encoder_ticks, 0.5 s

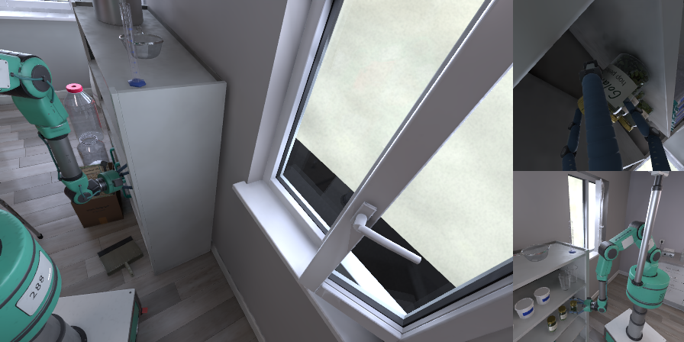R joints -79 40 69 75 38 -81 92, 332 621 841, 74 64 -21, -16 -13 -98, 109. Torso joints 285. Camera 563 -367 1803, 26 69 -68, 97 -19 18
1148,2505,2828,2898,2476,1128,3097,109,285

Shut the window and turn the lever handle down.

1150,2484,2852,2925,2421,1101,3111,109,286
